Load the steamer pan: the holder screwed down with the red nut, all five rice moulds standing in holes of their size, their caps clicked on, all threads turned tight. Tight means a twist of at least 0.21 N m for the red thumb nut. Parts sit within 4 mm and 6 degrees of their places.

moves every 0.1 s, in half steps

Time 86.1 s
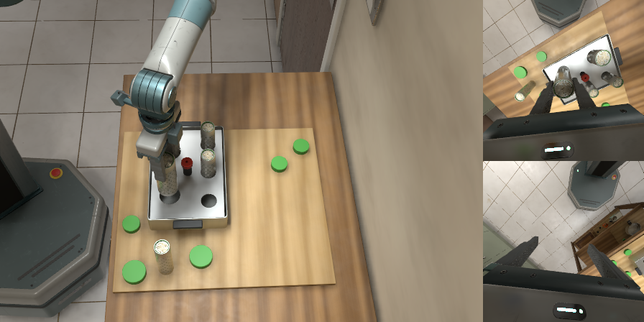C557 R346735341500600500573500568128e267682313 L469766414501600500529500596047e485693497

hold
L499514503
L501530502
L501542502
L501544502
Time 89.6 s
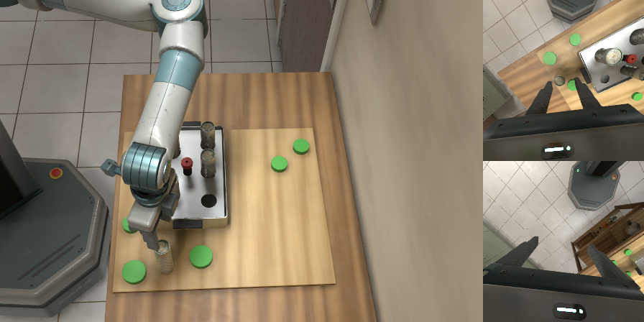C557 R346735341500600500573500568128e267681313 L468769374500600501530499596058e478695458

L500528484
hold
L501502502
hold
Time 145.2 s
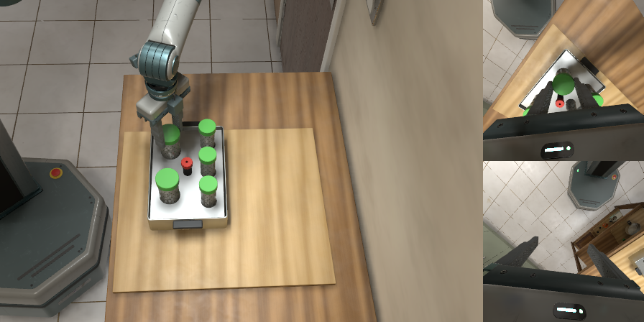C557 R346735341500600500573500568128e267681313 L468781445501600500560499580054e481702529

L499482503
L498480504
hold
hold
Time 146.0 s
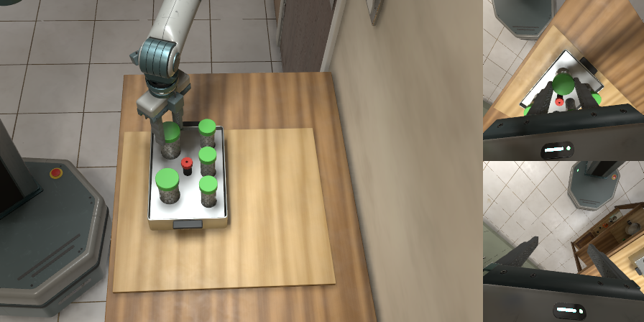C557 R346735341500600500573500568128e267681313 L468779446501600500560499580054e481701529

L498514501
hold
L498502501
hold
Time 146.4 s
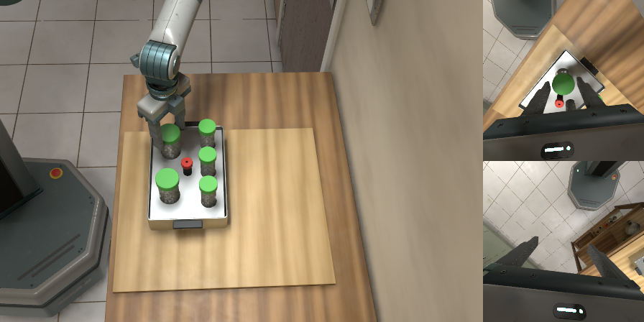C557 R346735341500600500573500568128e267681313 L468781446501600500560499580069e481701529

hold
hold
L498474501
L498448501500500500532
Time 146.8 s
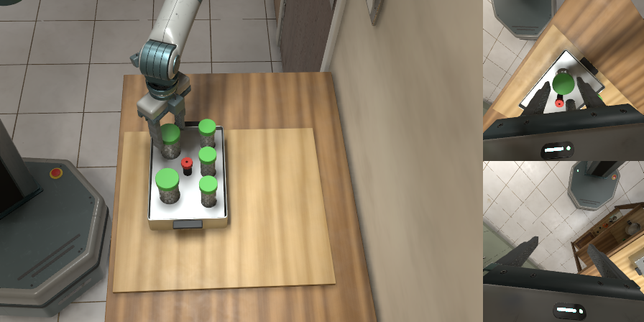C557 R346735341500600500573500568128e267681313 L468779446501600500560499580069e481701529

L495412499
L485388495e500456496
L475376489e502448483
L465378483500500500500e503446473
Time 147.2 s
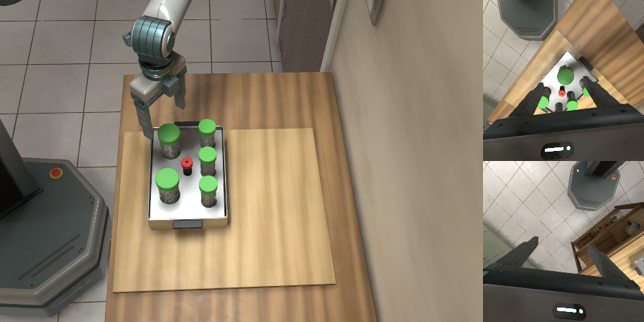C557 R346735341500600500573500568128e267681313 L466761444501600500560500580101e480695529

L465398483
L471424486
L482454492
hold
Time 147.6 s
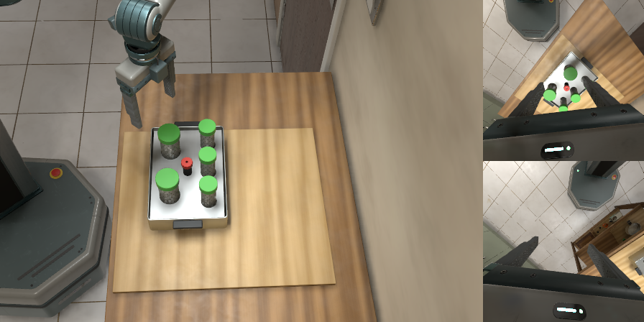C557 R346735341500600500573500568128e267681313 L461749442501600500560500580101e481689525

hold
hold
hold
hold
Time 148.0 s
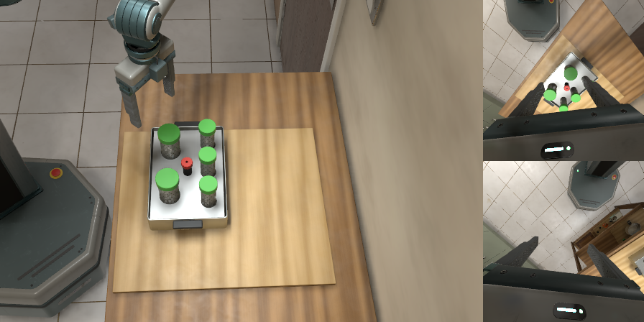C557 R346735341500600500573500568128e267681313 L461748442501600500560500580101e481688525

hold
hold
hold
hold
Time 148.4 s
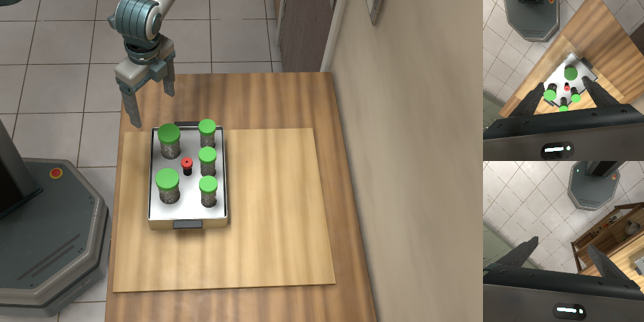C557 R346735341500600500573500568128e267681314 L461749442501600500560500580101e481688525

done
